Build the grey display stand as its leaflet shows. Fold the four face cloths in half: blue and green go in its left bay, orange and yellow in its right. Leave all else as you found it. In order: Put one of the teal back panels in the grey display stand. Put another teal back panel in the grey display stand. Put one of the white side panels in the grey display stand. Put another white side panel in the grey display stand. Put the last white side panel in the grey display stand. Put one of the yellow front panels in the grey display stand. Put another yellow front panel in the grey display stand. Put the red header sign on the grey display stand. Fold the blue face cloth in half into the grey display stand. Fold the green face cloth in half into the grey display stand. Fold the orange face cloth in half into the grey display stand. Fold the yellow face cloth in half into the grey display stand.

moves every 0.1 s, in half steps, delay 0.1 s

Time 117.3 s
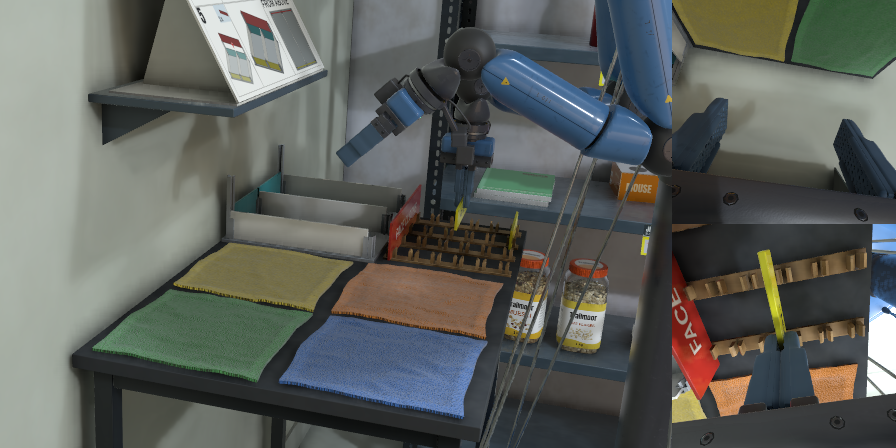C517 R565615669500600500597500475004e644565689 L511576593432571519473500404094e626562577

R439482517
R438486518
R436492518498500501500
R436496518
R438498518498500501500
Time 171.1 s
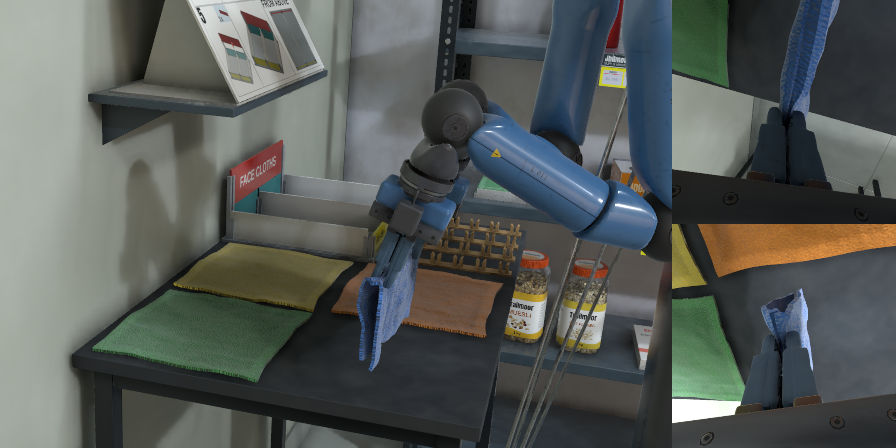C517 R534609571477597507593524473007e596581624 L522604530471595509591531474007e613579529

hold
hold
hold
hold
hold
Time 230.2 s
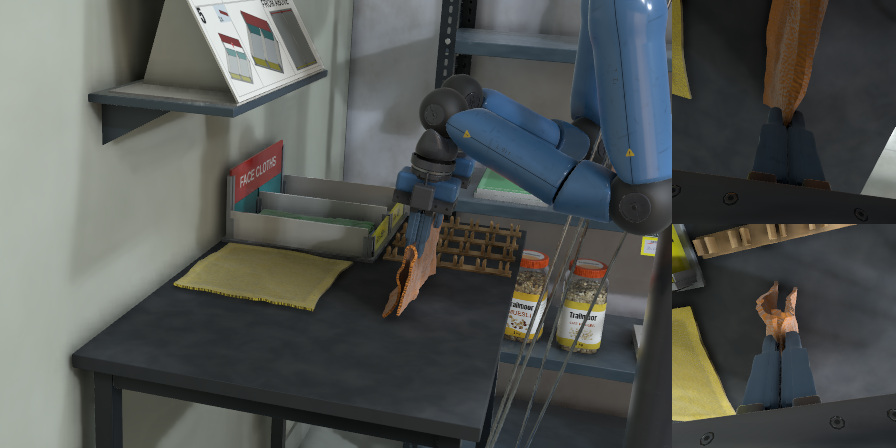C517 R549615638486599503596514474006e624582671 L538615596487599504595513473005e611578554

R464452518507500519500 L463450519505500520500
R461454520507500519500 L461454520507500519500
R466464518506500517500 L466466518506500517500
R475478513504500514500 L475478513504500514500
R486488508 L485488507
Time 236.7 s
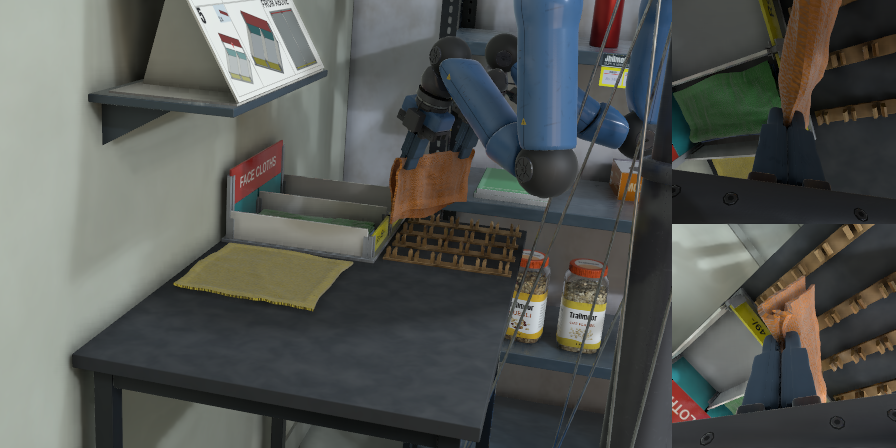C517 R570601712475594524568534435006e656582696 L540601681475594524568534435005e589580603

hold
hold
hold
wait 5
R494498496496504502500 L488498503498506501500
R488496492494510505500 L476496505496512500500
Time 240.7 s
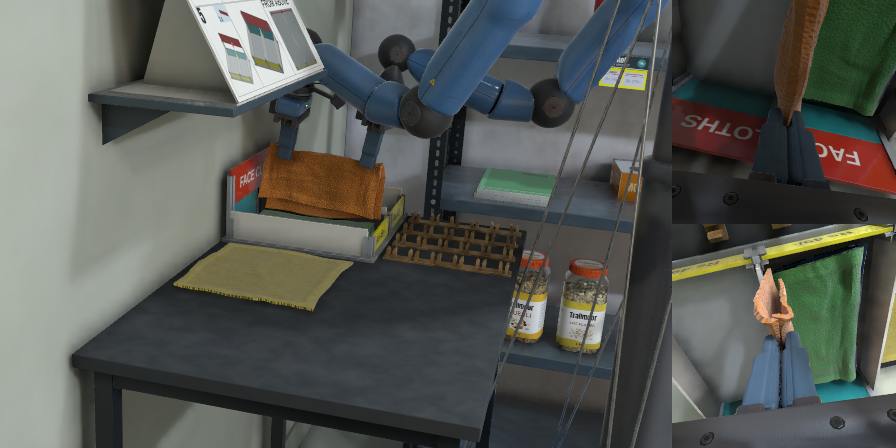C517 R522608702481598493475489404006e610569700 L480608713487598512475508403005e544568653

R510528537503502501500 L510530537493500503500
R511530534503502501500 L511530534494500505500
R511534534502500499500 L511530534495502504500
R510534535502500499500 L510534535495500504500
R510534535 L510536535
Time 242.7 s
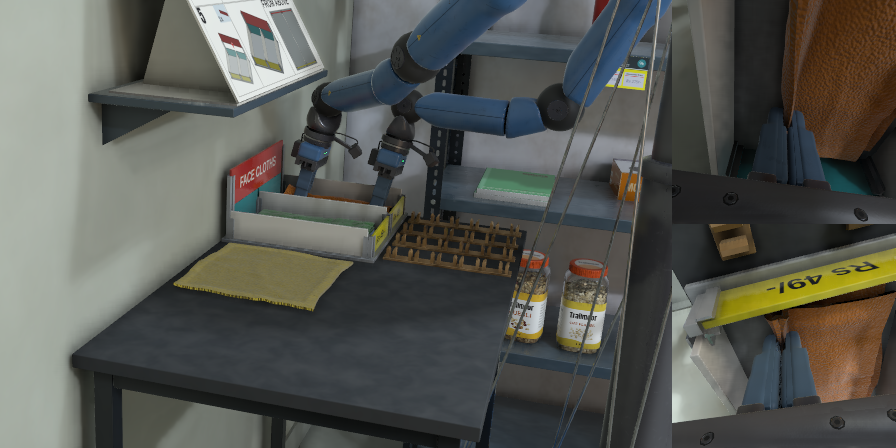C517 R529637730476597491475485404006e618572709 L487638741477597501475496403005e541548680

hold
hold
hold
hold
R500498500 L500498500
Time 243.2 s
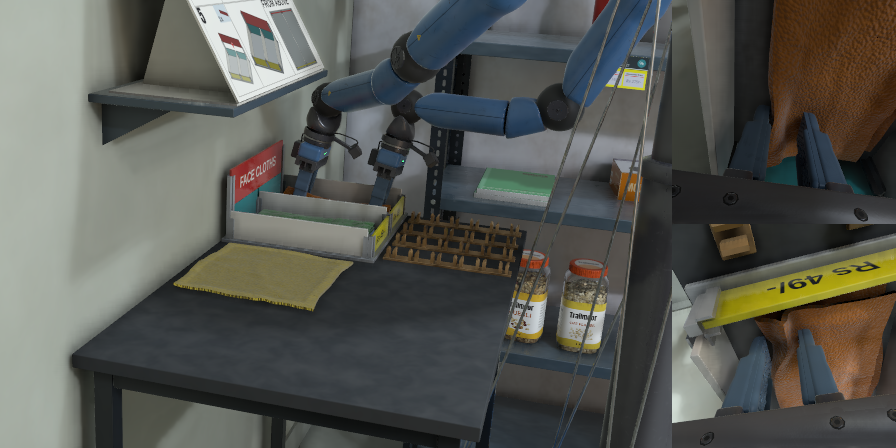C517 R529638730476597490475485404026e618572709 L487638741477597501475496403026e541548680

R502490504503500501500 L502488504501500502500
R503476507507500501500 L503474507503500503500
R507454501513500500500 L505456502
R508436494518500501532 L508438494504498500532
R522436486518494501500 L520436476504494500500
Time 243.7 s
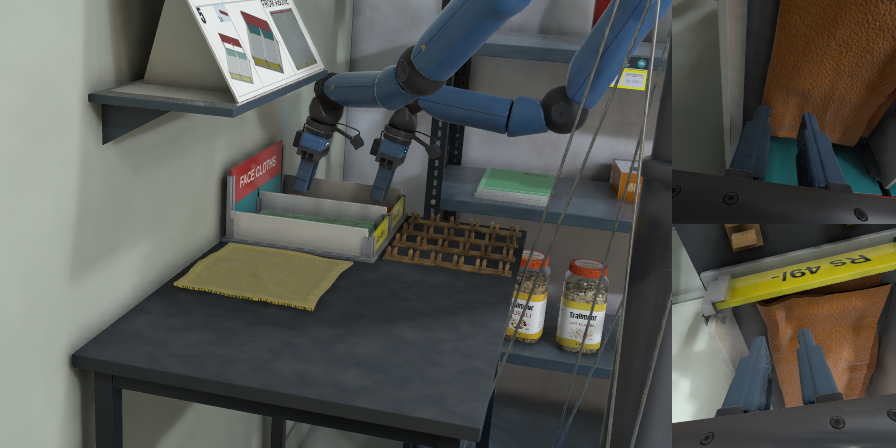C517 R530630731476597498475491403026e620573708 L488630742476597503475497403026e544553676

R540446477514486502500 L536446455504486498500
R553466471511480499500 L548464441504478498500
R558484473507474497500 L554482436503474497500
R558494478505470496500 L554496436504472494500
R553498482504470494500 L552500436504470494500
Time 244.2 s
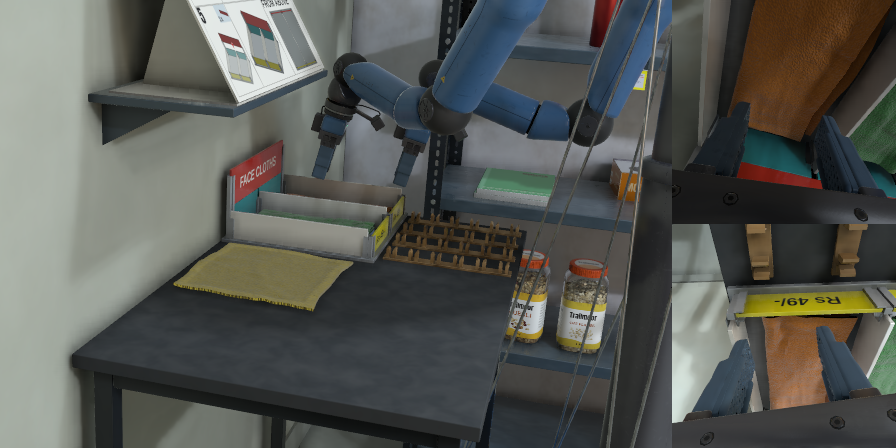C517 R543620725475597504493503400058e631578703 L499619728477597504492502400058e554568661

R546498485504470494500 L549500438503468492500
R540498486504470494500 L546500442505470491500
R538500487504470494500 L544502442506470493500
R536502488506472495500 L544502442506470493500
R534502489508472494500 L543502445506470493500
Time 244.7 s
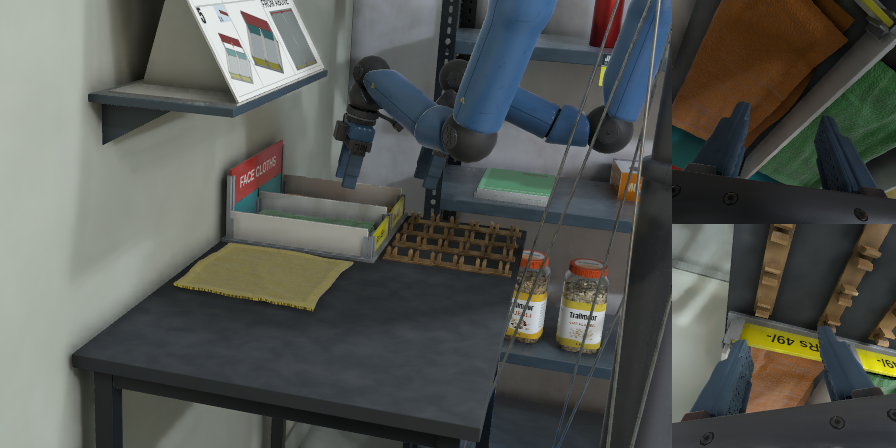C517 R555619721479598502522506403058e641580700 L513619712483598503521507403058e564577646

R530502488507470492500 L543502445506470495500
R526502490508470494500 L544504447508470494500
R524504491508472494500 L543506450508472494500
R522506490508472494500 L541506450506472495500
R517506490510472493500 L542506452507470497500
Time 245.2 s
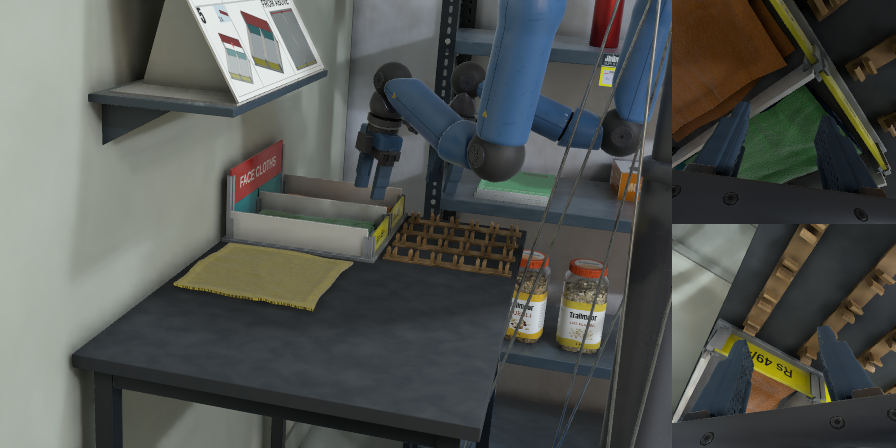C517 R562620719484599505549512413058e647581698 L525620697487599506548512413058e573581630

R516508491510472493500 L541508455509472496500
R512508492511472495500 L539508456509472496500
R508506494512476497500 L532506463510476498500
R505506496509482496500 L523506474508482498500
R501504497505490498500 L513504485504488498500
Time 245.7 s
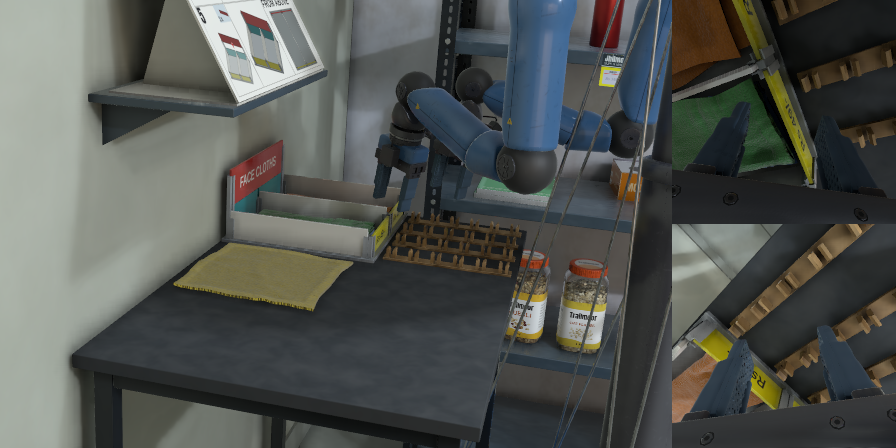C517 R566622716487599511569517430058e650582697 L535622686487599512569517430058e583582614

L505502496
hold
L500500500
hold
B499502504
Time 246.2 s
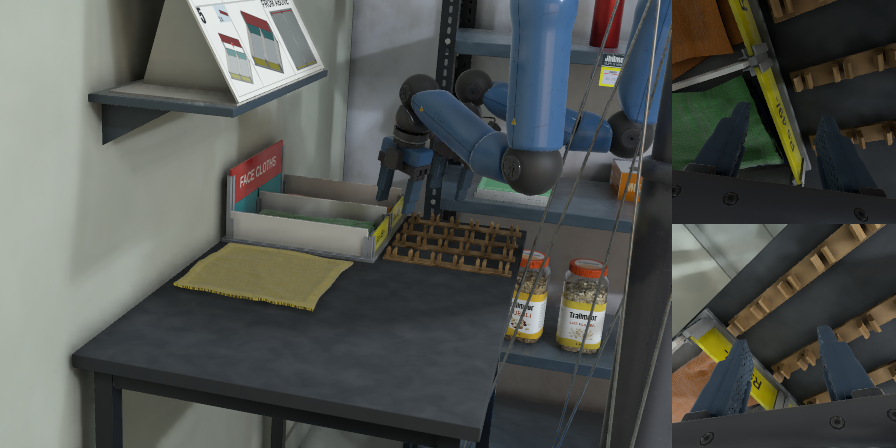C517 R566623716487598512571518432058e651582697 L536623685488599512572517432058e585581612

B498507515
B496513530
B493519544
B490524556
B489527564
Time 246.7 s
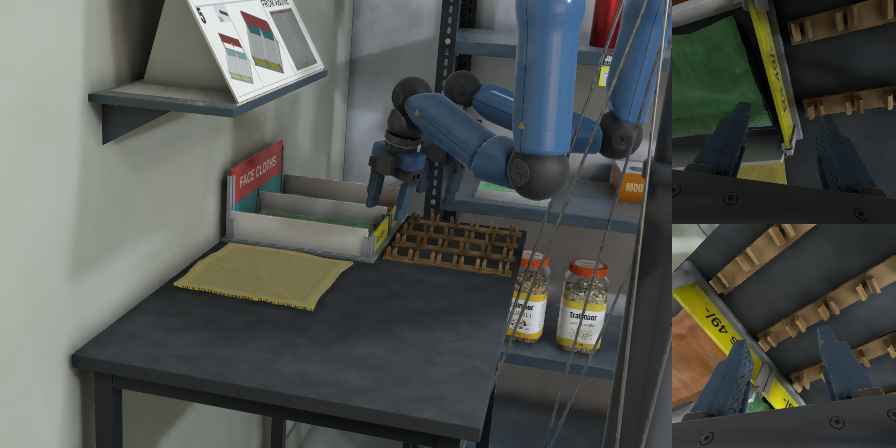C517 R556623703486598510578518440058e644582693 L530623669486599510578517440058e586581603

B488529569
B488530570
B489529569
B490526563
B491523555
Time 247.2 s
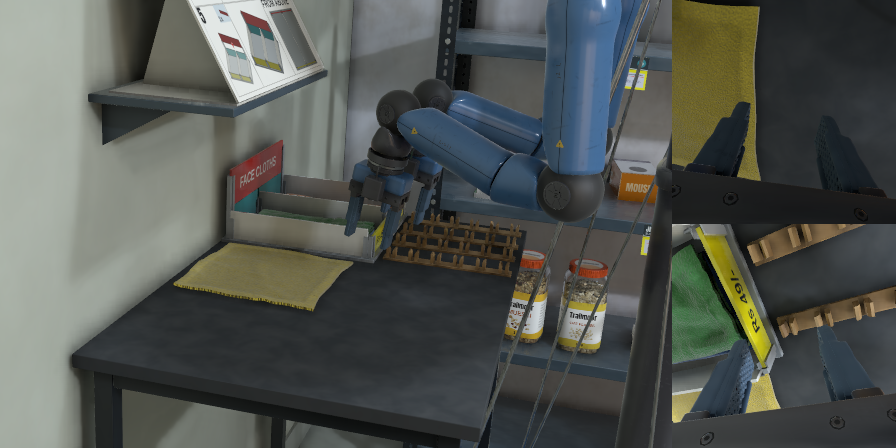C517 R537623664484598507591518463058e624582678 L521623624484599507591517463058e592581576

B492519545
B495513532
B498506517
hold
hold
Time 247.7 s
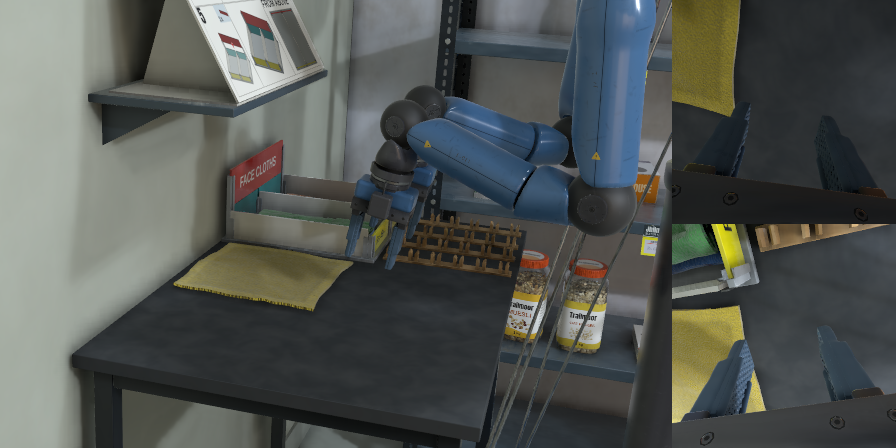C517 R532622644483598505595518474058e616582668 L521623602483598505595517475058e599581562

hold
hold
hold
hold
hold
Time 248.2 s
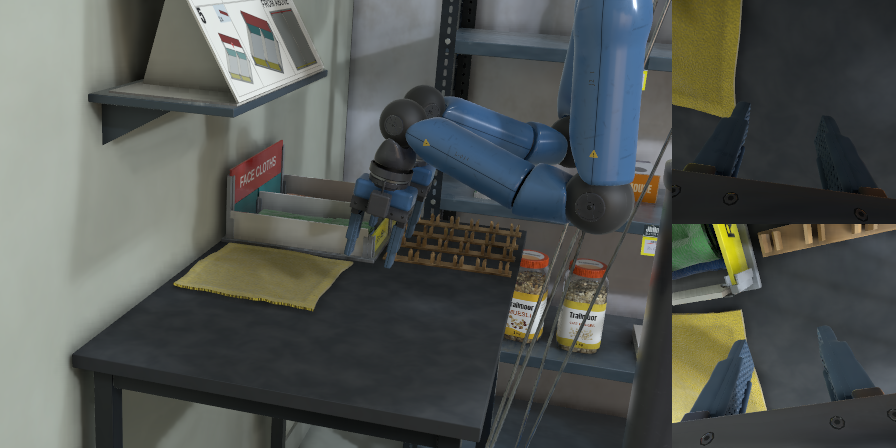C517 R532623645483598505595518474058e616582668 L521623603483599505595517475058e599581562

hold
hold
hold
R482502504 L482502504
R463506506 L461506507
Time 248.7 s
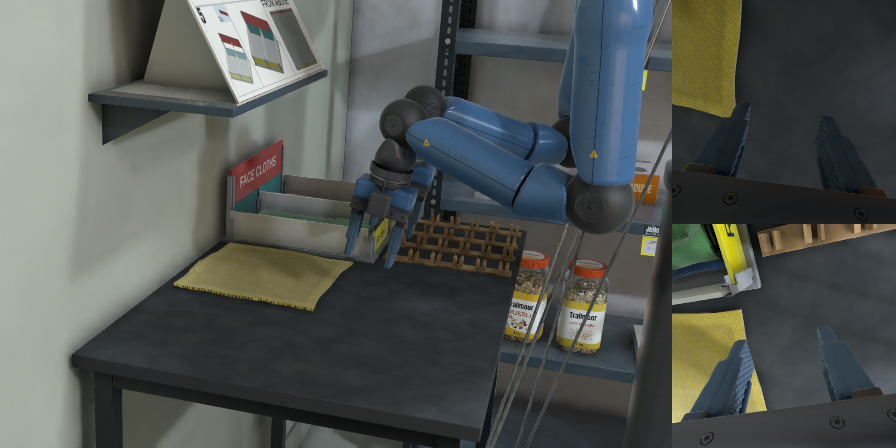C517 R532623645483598505595518474058e616582668 L521623603483599505595517475058e599581562

R441512511499500498500 L439512510
R424518517 L423518515499502498500
R418520518499502498500 L416520519498502496500
R420520517498502496500 L418520518498500496500
R422522516498500495500 L420522517498502495500
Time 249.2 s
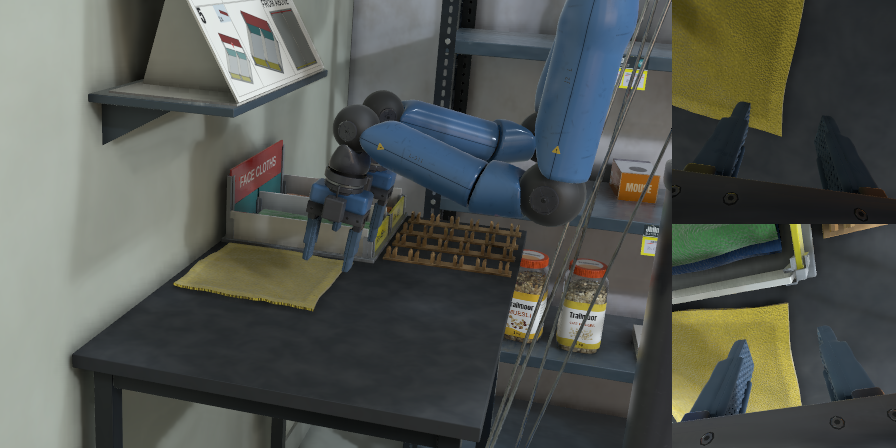C517 R513627649485599504595515473058e601579665 L501627607485599504595515474058e584582570

R424522513498500492500 L423522515497502493500
R424524513498502490500 L425524514498500490500
R427526514497502488500 L425526514498500490500
R434526515497500488500 L432526514497502488500
R442526513495500489500 L440524512497502488500
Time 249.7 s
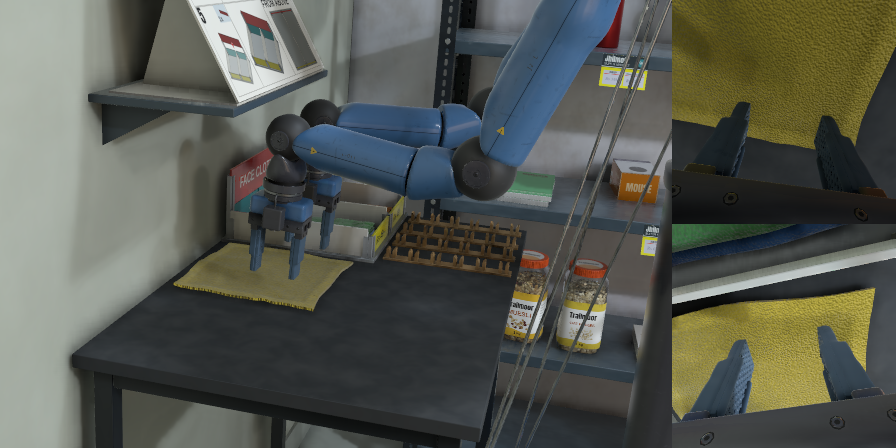C517 R492634652495600502596505472058e576569663 L480634611495600501596506472058e560576579

R457524511497502493500 L454522510497500493500
R477522506 L477522506498500496500
R495522502500500500500 L494520501
R502516499 L500516500
R502510499500500500500 L502512499
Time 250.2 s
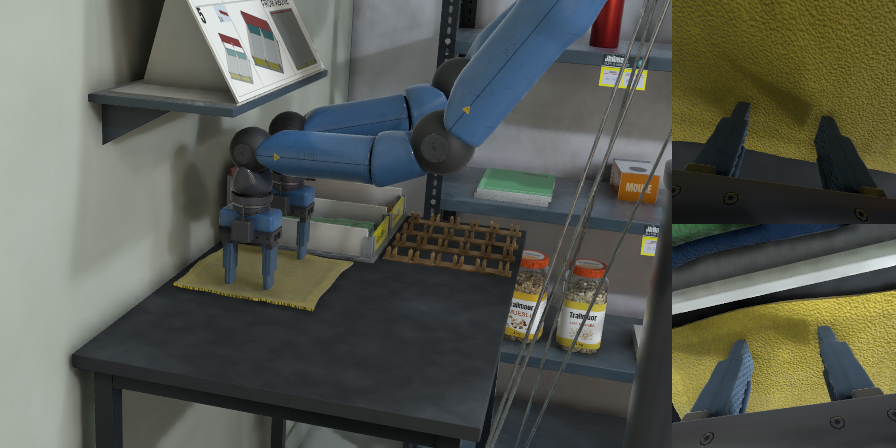C517 R484641655500600500596500472058e560557663 L471641612500600500596499472058e545568584

R502510499 L500508500
R500508500 L500506500
L500504500
R500504500 L500504500
hold
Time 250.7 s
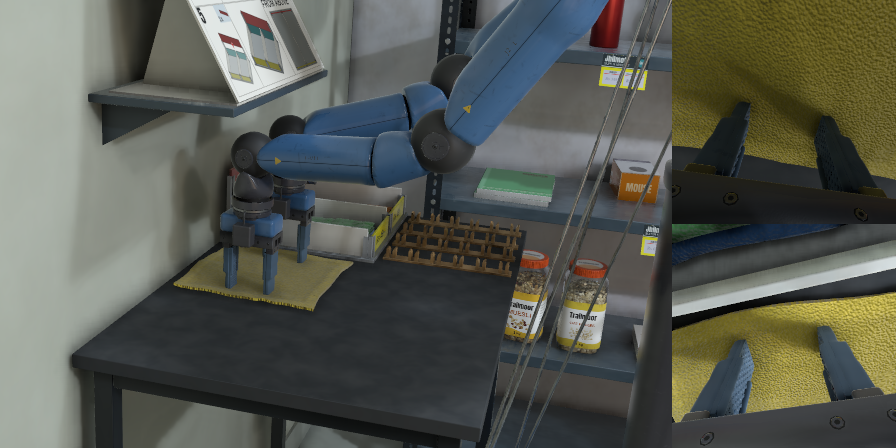C517 R484642654500600500596500472058e558556663 L472642612500600500596500472058e545568585

hold
R500504500500500500495 L500504500500500500494
hold
R500504500500500500495
hold
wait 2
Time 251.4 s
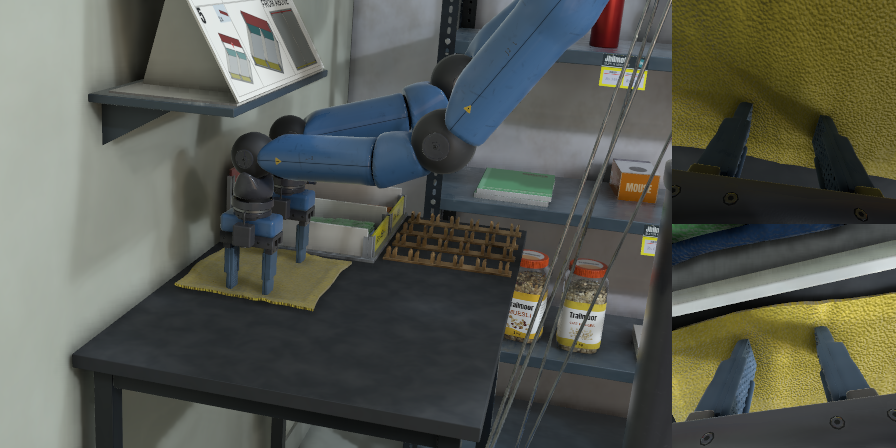C517 R484642654500600500596500472054e558556663 L472642612500600500596500472053e545568585

R500504500500500500493 L500502500500500500494
hold
L500504500
R500506500500500500504
hold
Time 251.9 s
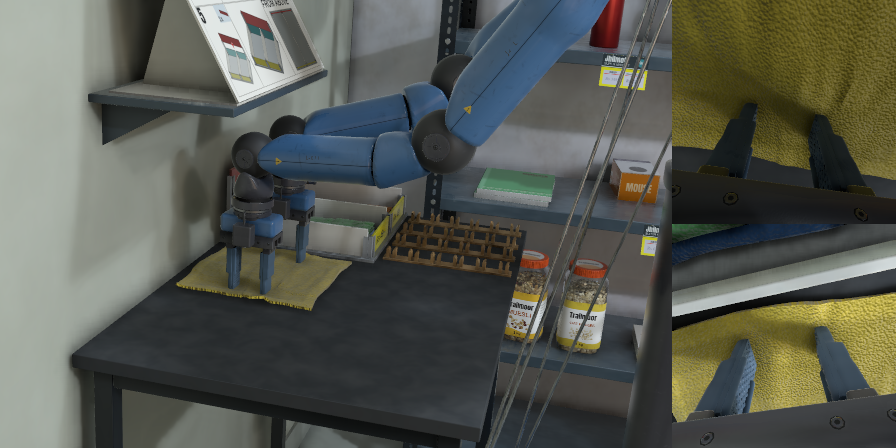C517 R484642654500600500596500472048e558556663 L472642612499600500596500472047e545568585

hold
R500504500500500500493 L500504500500500500494
hold
R500506500 L500504500499500498493
hold
hold
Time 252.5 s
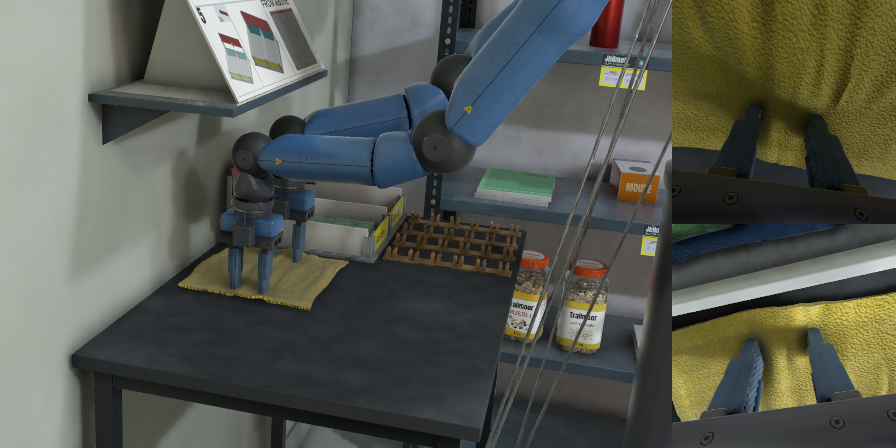C517 R484642654499600500596500472041e558556663 L472642613500600500596500472040e545568585

R500506500499500498494 L500504500500500500494
hold
hold
R503506501500500500493 L500504500500500500494
hold
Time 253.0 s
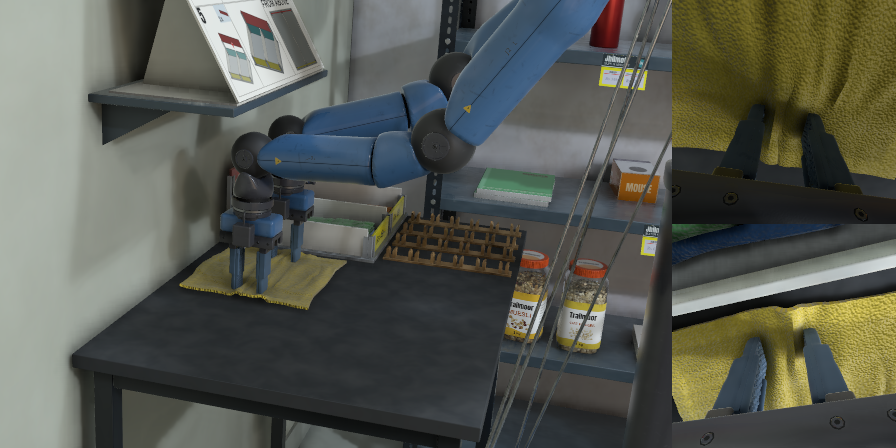C517 R484642654500600500596500472035e557555663 L472642613500600500596500472035e544568585

hold
R503506501500500500494 L502504499500500500493
hold
hold
R503504501501500497493 L500504500499500498494
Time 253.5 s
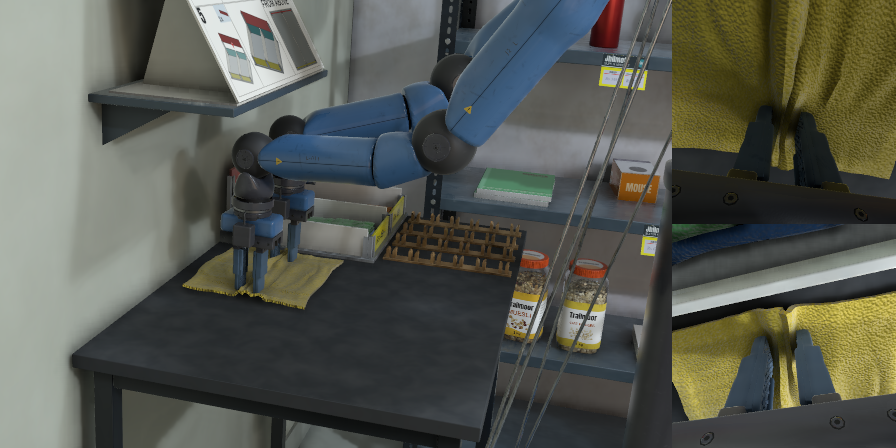C517 R483642654499600500596501472024e558556663 L472642613499600500596501472022e545568584

hold
hold
R502504499500500500500
R502506499500500500493 L502502499500500500493
hold
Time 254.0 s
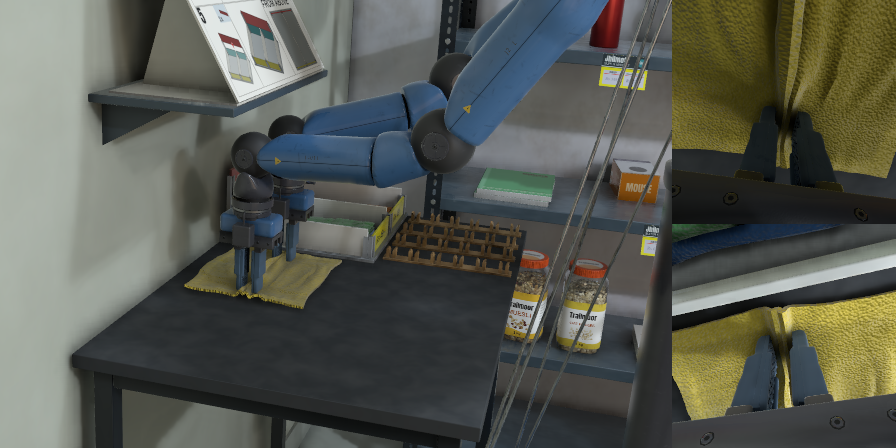C517 R484642654500600500596500472017e558555663 L472642613500600500596500472017e544568585

R503504501500500500496 L500504500500500500497
hold
L500502500500500500497
hold
R503504501499500498497
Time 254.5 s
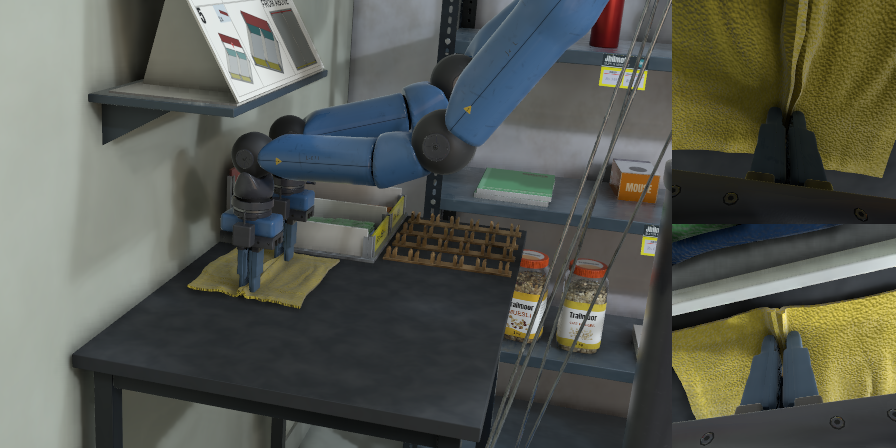C517 R483642654499600500596501471008e558556663 L472642613499600500596501472007e545568585

R503504501499498498504
hold
R503504501502500499500
hold
hold
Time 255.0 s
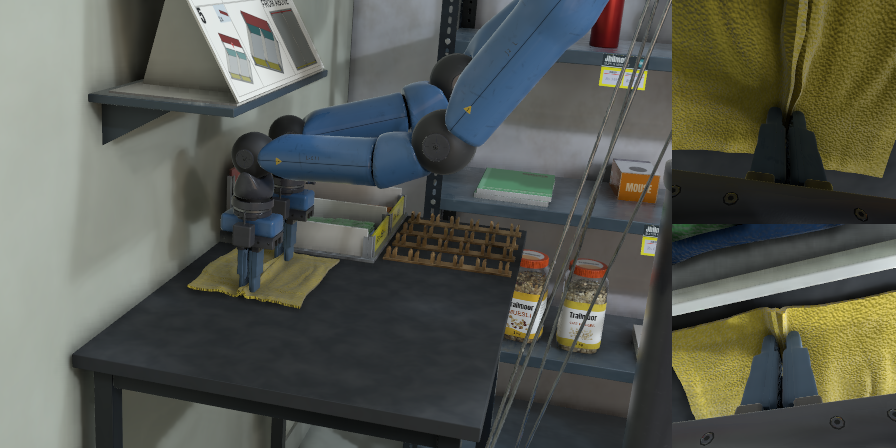C517 R483642654500600500596500472008e558556663 L472642613499600500596501472007e545568585

hold
hold
R502496499501500502500 L499494498
R502486499502500504500 L501484497502500504500
R502472499504500514500 L501472497504500514500
R502462499506500522500 L502462499506498523500
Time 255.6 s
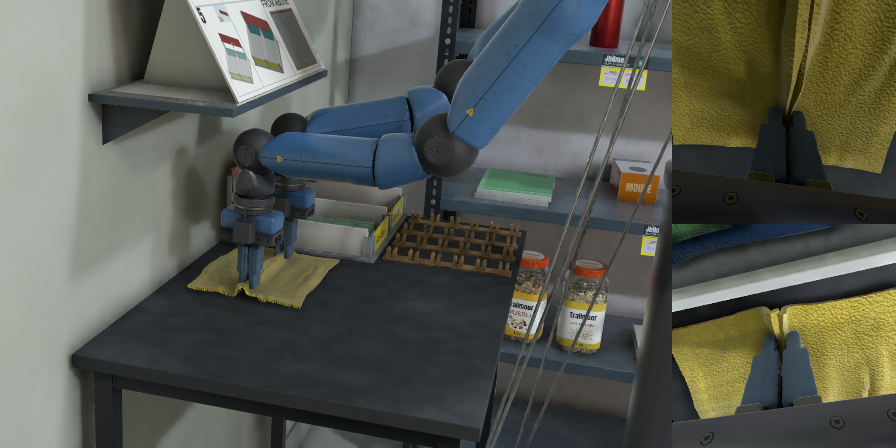C517 R483640654497600501596503471007e560558663 L471640612497600501596503471007e546569584

R508464498507498525500 L504462500508498527500
R508470498510500526500 L505470498507500525500
R506472499510500526500 L505472498507500525500
R506468499508500527500 L506468499508500527500
R508466498507500525500 L508466498508500527500
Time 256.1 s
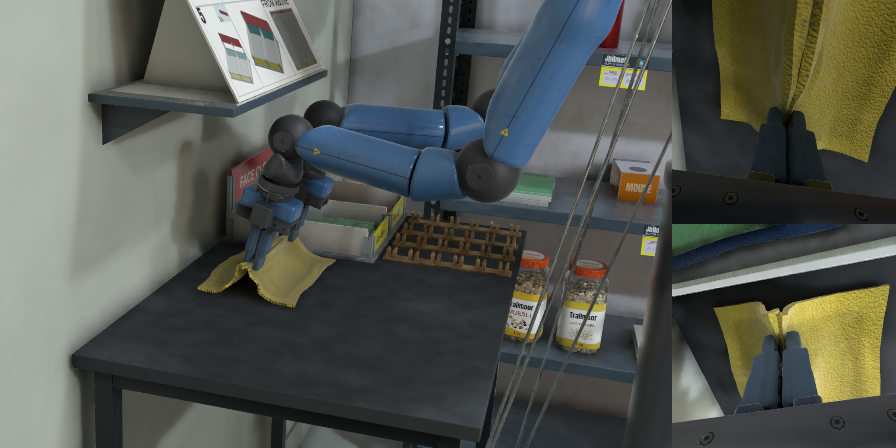C517 R485631654473596508592528473007e578570663 L473631612473596507592528473007e561576579

R514462496507500525500 L514462496507500525500
R522452494508500527500 L522452494507500525500
R529446491509500524500 L529446491507500525500
R535446490507500519500 L537446490507500519500
R542448487504500514500 L542448487504500514500
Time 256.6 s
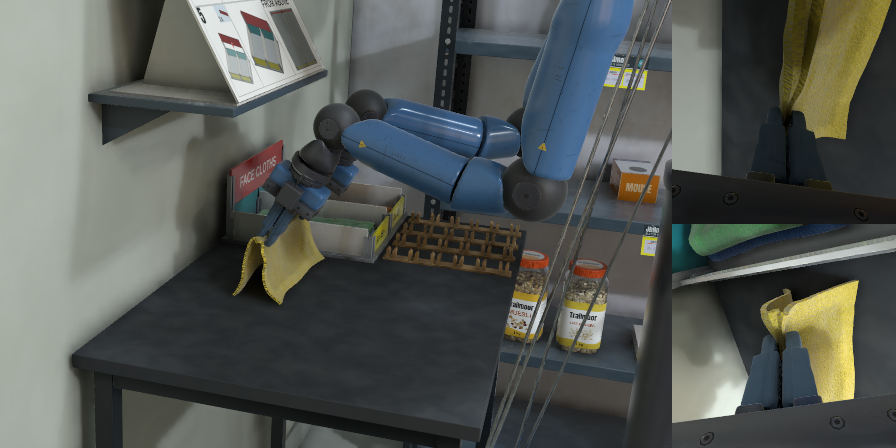C517 R491618652452587514583550476007e594577663 L479618610452586514583550476007e578581572

R549456486502500504500 L549456486502500504500
R555462486498500496500 L555462486498500496500
R561468483498500490500 L559468484497500493500
R564472482497500488500 L562474482498500490500
R567478483497500488500 L566478481497500488500
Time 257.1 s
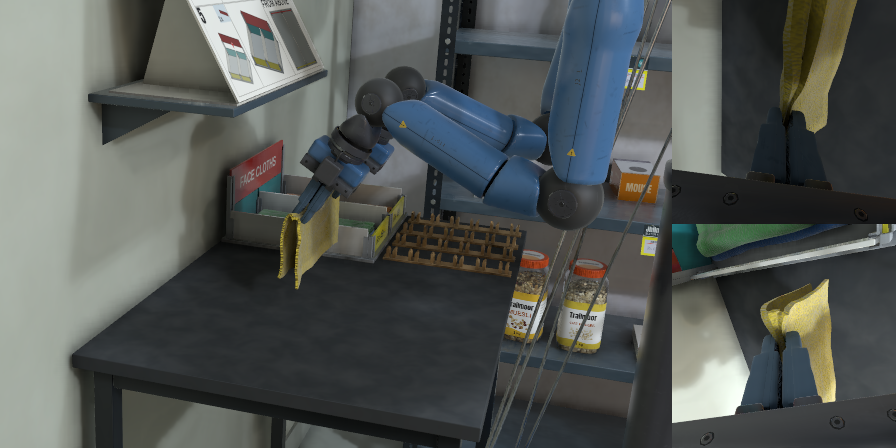C517 R506607648452587514583550476007e605580665 L494607606452587514583550476007e590582567

R567480483497500488500 L569480482497500488500
R567482483497500488500 L569482482497500488500
R567484483497498488500 L569484484495498489500
R567488483497498488500 L569488484495498489500
R566490485497500488500 L568490484497498488500
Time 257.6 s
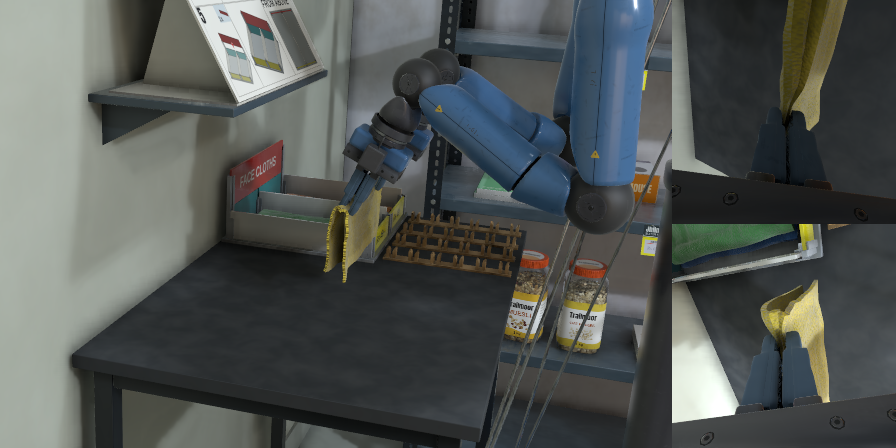C517 R524601643461591511588541475007e613581666 L513601602461591511588540475007e599581563

R554494488498500490500 L556494488498498490500
R538498491498498492500 L538498491498500492500
R519500493 L520500495
hold
R498500501499500498500
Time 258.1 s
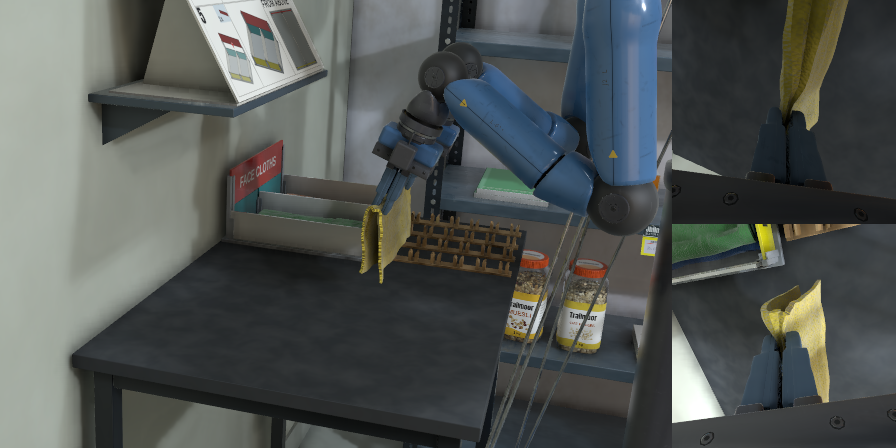C517 R535600641466594509590535475007e618582668 L524600599467594509590535475007e606580558

R498500501
hold
hold
hold
hold
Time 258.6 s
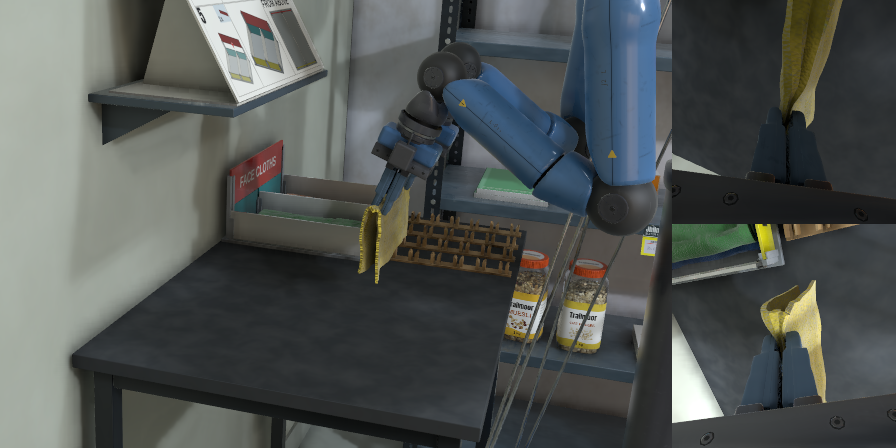C517 R535600641467594509591534475007e618582668 L524600599467594509590535475007e605580558

hold
hold
hold
hold
hold
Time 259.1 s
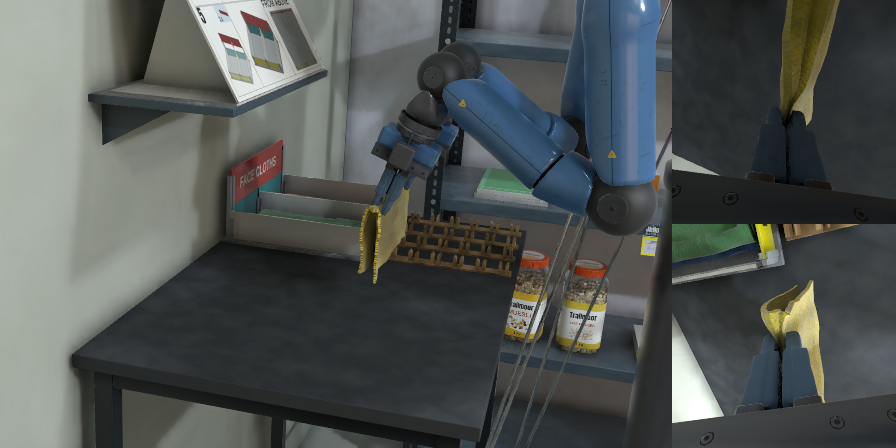C517 R535600641467594509591534475007e618582668 L524600599467594509590535475007e605580558

hold
hold
hold
hold
hold
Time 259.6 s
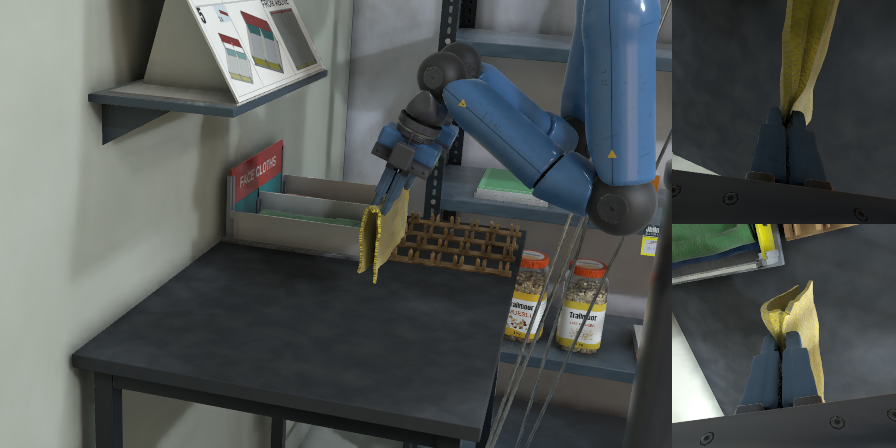C517 R535600641467594509591534475007e618582668 L524600599467594509590535475007e605580558

hold
hold
hold
hold
hold
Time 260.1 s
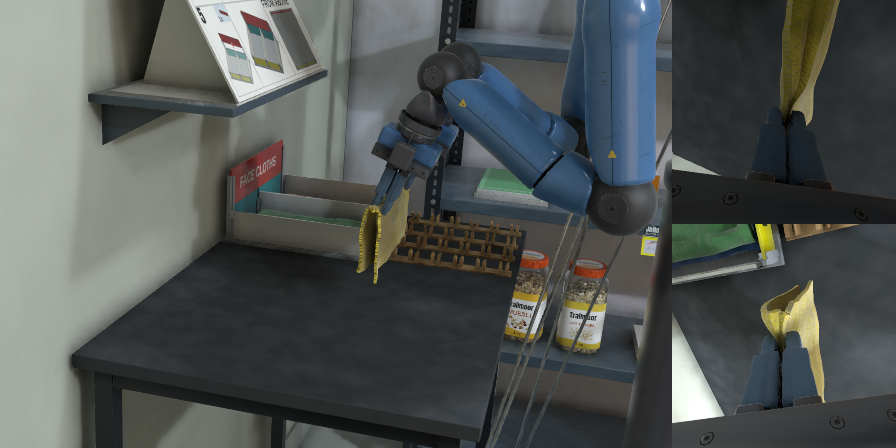C517 R535600641467594509591534475007e618582668 L524600599467594509590535475007e605580558

hold
hold
hold
hold
hold
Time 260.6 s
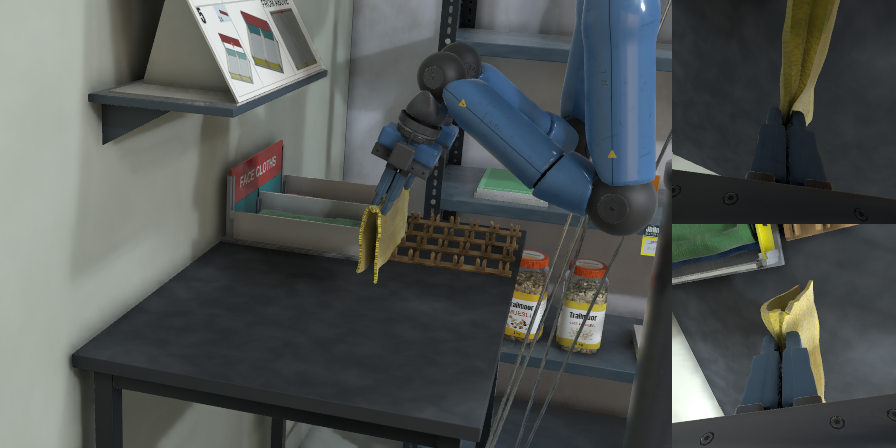C517 R535600641467594509591534475007e618582668 L524600599467594509590535475007e605580558

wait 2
B500498496
B502494485
B504487470
B505481456
B506476444
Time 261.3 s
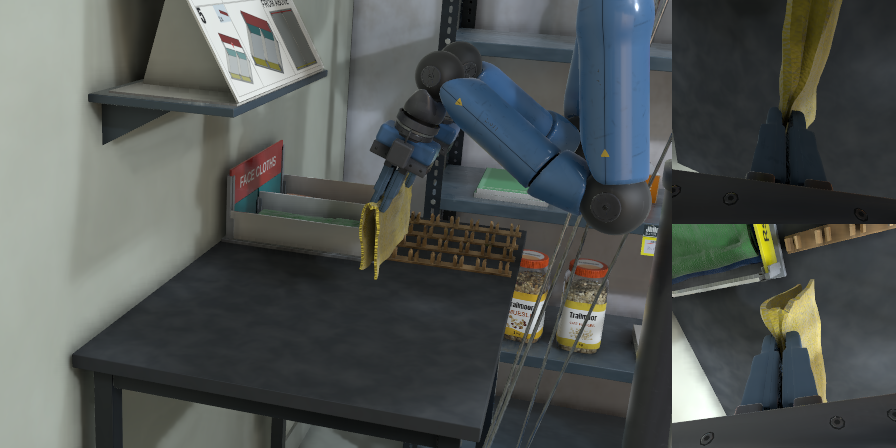C517 R536600647467594511589535471007e620582671 L523600606467594511589535471007e603580562

L502500508497500499500 B507472436
B507470431
B506470430
R504498498500502500500 L503498497 B506471432
R503498497 B506473438
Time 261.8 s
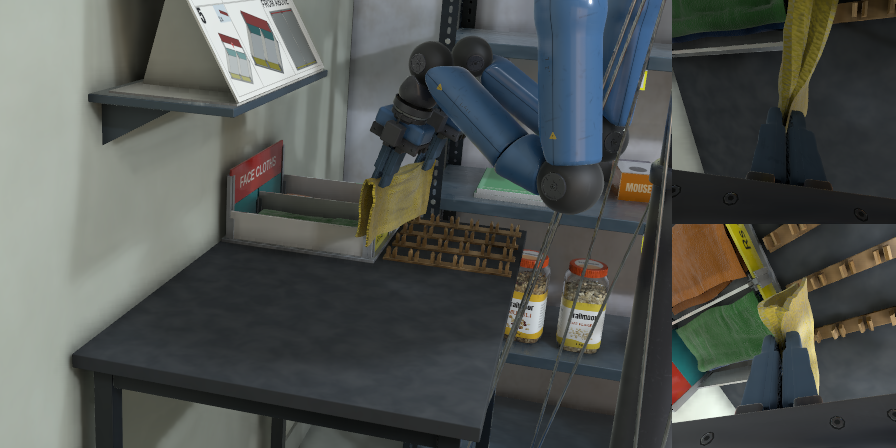C517 R550601685471594518580534450007e637582686 L526601648471594518580534450007e593580585

B505477446
B504483458
B503489471
B502495486
hold
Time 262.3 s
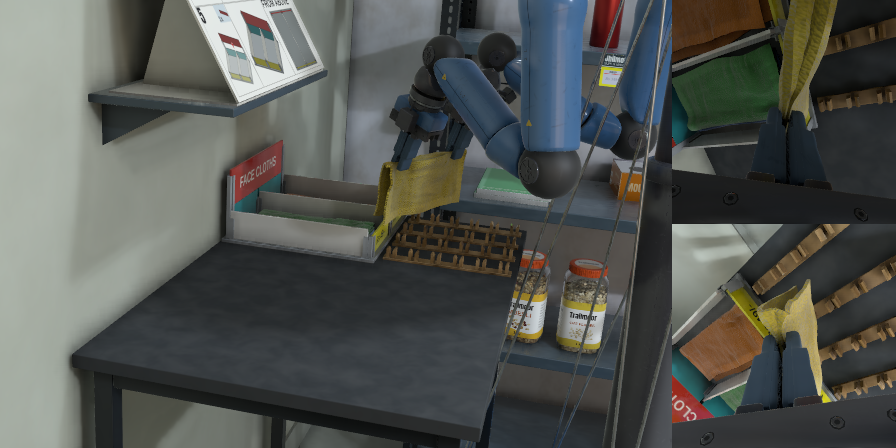C517 R566600709475594523569534436007e652582694 L537600677475594523569534436007e590580603

hold
hold
hold
hold
hold
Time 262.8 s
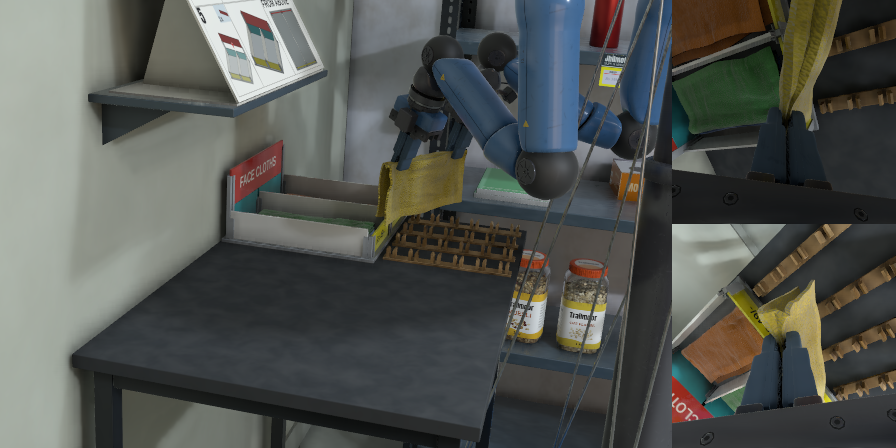C517 R566600709475594524568534436007e652582694 L536600677475594523569534436007e589580603

hold
hold
hold
hold
hold
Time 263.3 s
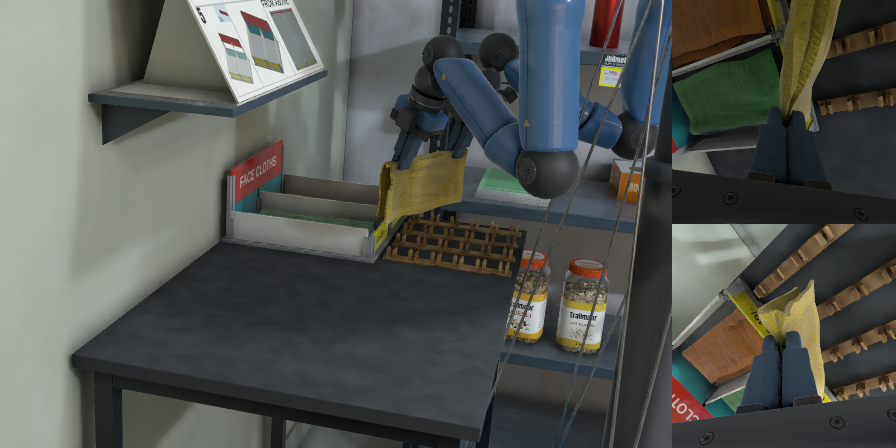C517 R566600709475594523568534435007e652582695 L536600677475594523569534436007e589580603

hold
hold
hold
hold
hold
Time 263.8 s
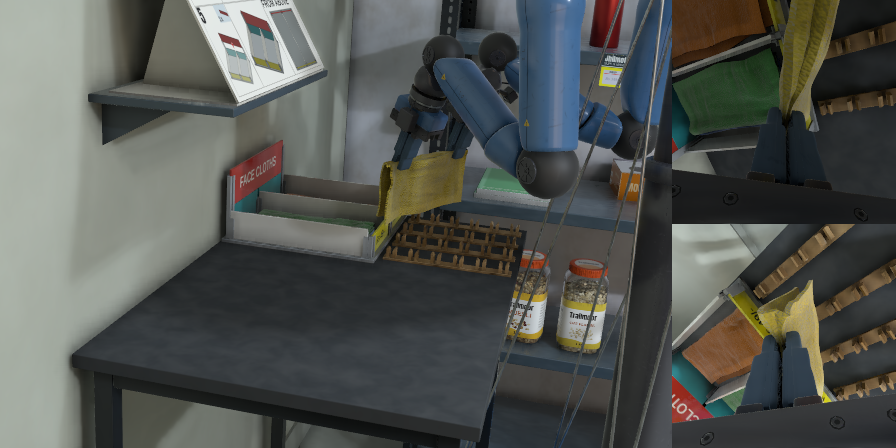C517 R566600709475594523568534435007e652582694 L537600677475594523569534436007e589580603

hold
hold
hold
hold
hold
